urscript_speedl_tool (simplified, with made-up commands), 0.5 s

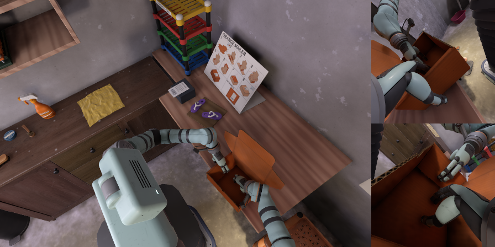R 129 1106 323, 0 100 0, -46 0 89, 43, tips 13 13 104, 18 69 105, 4 69 105. L 41 1081 421, 1 100 0, -62 0 78, 56, tips 13 -6 105, 18 -74 105, 3 -74 105. Base. Camera 1941, -10 84 54, 99 12 0

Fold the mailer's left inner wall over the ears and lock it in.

right: speedl(in_tool([0.000, 0.001, 0.000, 0.00, 0.00, 0.00]), a=5)
right: rq_move(103)
right: set_thumb([0.000, 0.000, 0.000])
right: set_index([0.000, 0.000, 0.000])
right: set_middle([0.000, 0.000, 0.000])
left: speedl(in_tool([0.001, 0.008, 0.010, -0.01, 0.00, 0.00]), a=5)
left: rq_move(88)
left: set_thumb([0.000, -0.009, 0.000])
left: set_index([0.000, -0.004, 0.001])
left: set_middle([0.000, 0.000, 0.000])
set_base([0.000, 0.000, 0.000])
